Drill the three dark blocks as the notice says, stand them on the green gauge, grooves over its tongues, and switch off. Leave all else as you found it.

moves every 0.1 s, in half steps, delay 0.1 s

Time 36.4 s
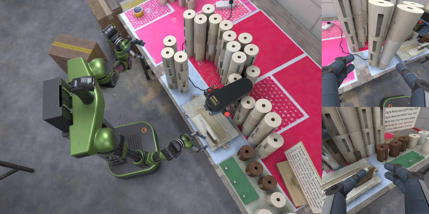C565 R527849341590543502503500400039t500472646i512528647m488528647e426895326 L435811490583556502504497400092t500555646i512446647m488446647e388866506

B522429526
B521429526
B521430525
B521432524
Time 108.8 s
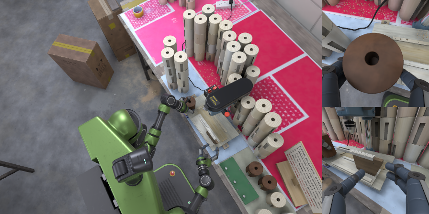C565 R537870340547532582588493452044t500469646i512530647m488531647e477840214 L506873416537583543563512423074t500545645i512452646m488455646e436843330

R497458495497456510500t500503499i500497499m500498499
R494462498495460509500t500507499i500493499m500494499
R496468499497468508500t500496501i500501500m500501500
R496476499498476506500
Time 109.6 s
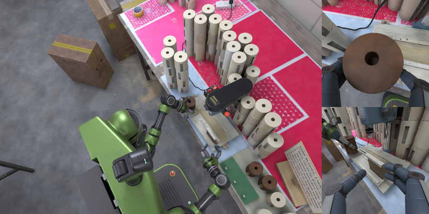C565 R536861339515537592599500484040t500471645i512528646m488528646e482842227 L506873416537583543563512423074t500545645i512452646m488455646e436843330

hold
R498498499
hold
hold
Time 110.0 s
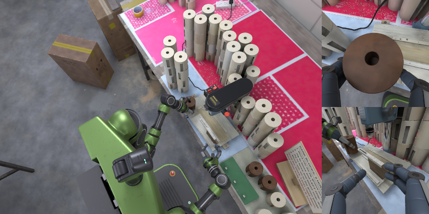C565 R536861340514537592599500485040t500471645i512528646m488528646e482842227 L506873416537583543563512423074t500545645i512452646m488455646e436843330

hold
hold
L498508499502500497500
L497518498505500494500
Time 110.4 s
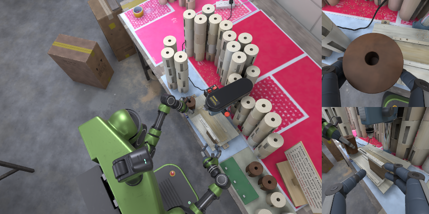C565 R536861340514537592599500484040t500471645i512528646m488528646e482842227 L506873416537583543563512423074t500545645i512452646m488455646e436843330

L497522498
L498518496t500476497i500523498m500519498
L500510497t500492500i500508500m500507500
Lt500501500i500499500m500499500
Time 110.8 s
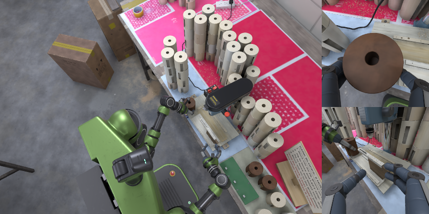C565 R536861340514537592599500484040t500471645i512528646m488528646e482842227 L505877416539581544563512423075t500545645i512452646m488455646e435843328

Lt500502500i500498500m500498500
L498500499t500503500i500497500m500497500
Lt500503500i500496500m500496500
Lt500510500i500491500m500491500
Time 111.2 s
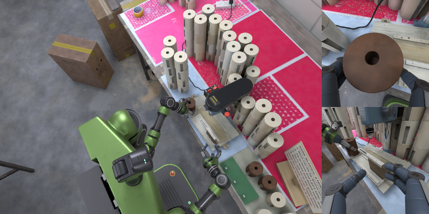C565 R536861340514537592599500484040t500471645i512528646m488528646e482842227 L505877416539581544563512423081t500548645i512449646m488452646e435843328

Lt500508500i500494500
Li500498500m500495501
Li500502500
Lt500500501
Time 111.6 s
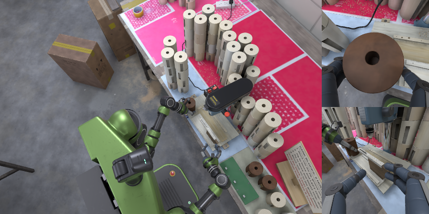C565 R536861340514537592599500484040t500471645i512528646m488528646e482842227 L505877416539581544563512423096t500556645i512443647m488444646e435843328

hold
hold
hold
hold
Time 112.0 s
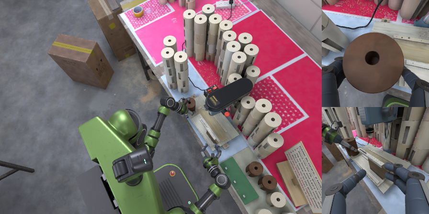C565 R536861340514537592599500484040t500471645i512528646m488528646e482842227 L505877416539581544563512423095t500556646i512445647m488445647e435843328

hold
L498496499501500498500
L500492497502496494500
L498484496501492486500
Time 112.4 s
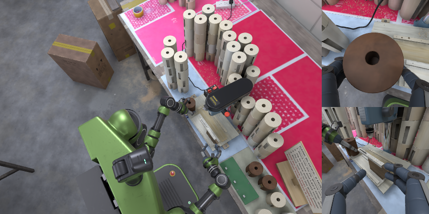C565 R536861340514537592599500484040t500471645i512528646m488528646e482842227 L505877416539580545563512423095t500556646i512445647m488445647e435843328

L497476495502488478500
L497472495503486474500
L497472495503486477500
L498478496503490480500
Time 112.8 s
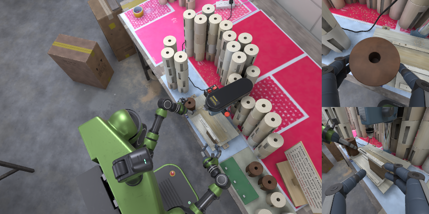C565 R536861340514537592599500484040t500471645i512528646m488528646e482842227 L505873415545575548569505428095t500556646i512445647m488445647e433843324

L498486499
L498494499501496493500
L498496499500498497500
hold
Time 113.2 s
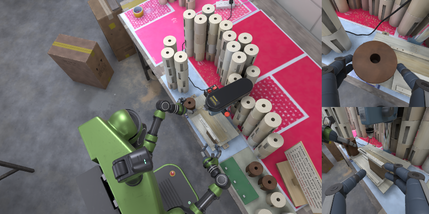C565 R536861340514537592599500484040t500471645i512528646m488528646e482842227 L505871415549571551572500431095t500556646i512445647m488445647e432842320

hold
hold
hold
hold
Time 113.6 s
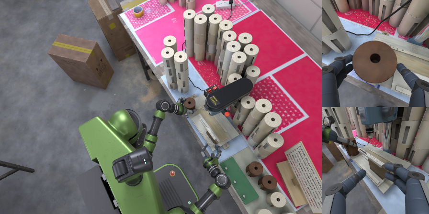C565 R536861340514537592599500484040t500471645i512528646m488528646e482842227 L505871415549571551572500431095t500556646i512445647m488445647e432842320

hold
L502504501500498500500t500497500i500504500m500504500
L505506504500496500500t500496500i500505500m500505500
L505506504500496500500i500505500m500505500
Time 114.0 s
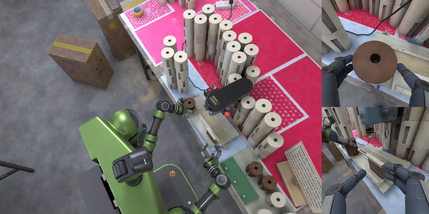C565 R536861340514537592599500484040t500471645i512528646m488528646e482842227 L506871415549571551573500431092t500555646i512446647m488446647e432842320

Lt500496500i500505500m500505500
Lt500496500i500505500m500505500
Lt500496500i500505500m500505500
Lt500496500i500500501m500501500
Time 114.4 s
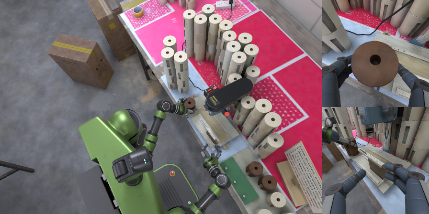C565 R536861340514537592599500484040t500471645i512528646m488528646e482842227 L506872416548571552574500432082t500550646i512451646m488451647e432843321

Lt500496500i500499500m500499500
Lt500500499i500501500m500501500
Lt500489500i500511500m500510500
Lt500477497i500520498m500520498
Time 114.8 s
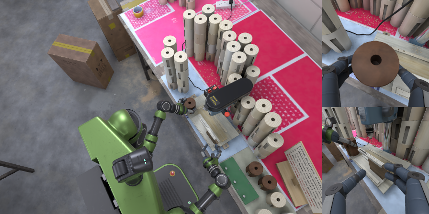C565 R536861340514537592599500484040t500471645i512528646m488528646e482842227 L506872416548571552574500432080t500548645i512451647m488452647e432843321

Lt500468494i500526497m500526497
hold
Lt500467493i500527496m500527496
hold
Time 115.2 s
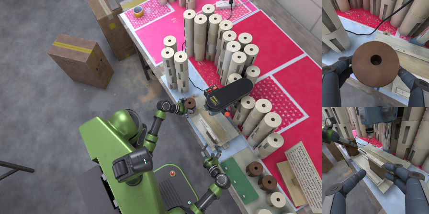C565 R536861340514537592599500484040t500471645i512528646m488528646e482842227 L506872416548571552574500432075t500546645i512454647m488454646e432843321

hold
hold
hold
hold
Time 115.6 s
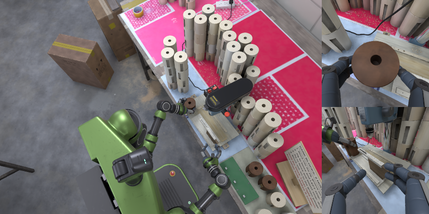C565 R536861340514537592599500484040t500471645i512528646m488528646e482842227 L506872416548571552574500432075t500545645i512454647m488454646e432843321

hold
hold
hold
hold
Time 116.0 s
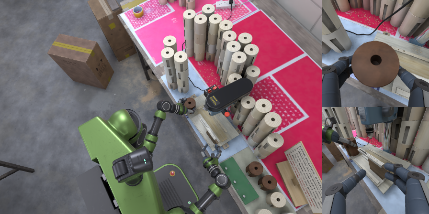C565 R536861340514537592599500484040t500471645i512528646m488528646e482842227 L506872416548571552574500432075t500545645i512454647m488454646e432843321

hold
hold
hold
hold
